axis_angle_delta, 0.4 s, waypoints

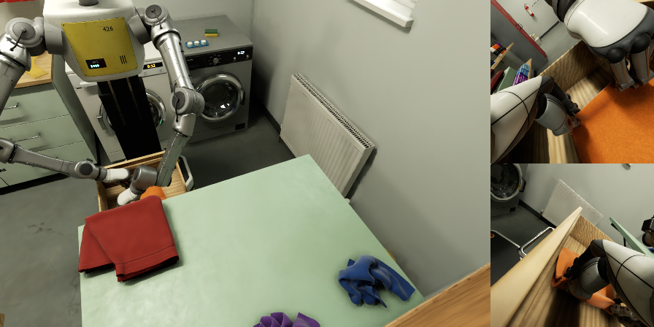R 392 -81 687, 0 13 -99, 1 99 13, 2, tips 16 36 135, 26 53 135, 7 55 137, -12 52 131. L 529 -80 687, 0 6 -100, 1 100 6, 2, tips 16 -37 134, 26 -54 136, 6 -55 137, -11 -52 132. Base. Camera 1300 92 1748, -59 29 -75, 39 92 5

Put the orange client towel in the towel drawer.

right position: 0.2 -0.7 -0.3; rotation: -1.00 -0.06 0.01 0.4; gripper: 0.0; thumb: 0.6 4.4 -2.3; index: -0.8 -2.5 -1.3; middle: -0.1 -1.7 -0.9; ring: 0.0 0.0 0.0
left position: 0.2 -0.7 -0.4; rotation: -0.99 -0.13 0.04 0.7; gripper: 0.0; thumb: 0.6 -4.4 -2.3; index: -0.9 2.6 -1.4; middle: -0.1 1.7 -1.0; ring: 0.0 0.0 0.0
base: 0.0 0.0 0.0
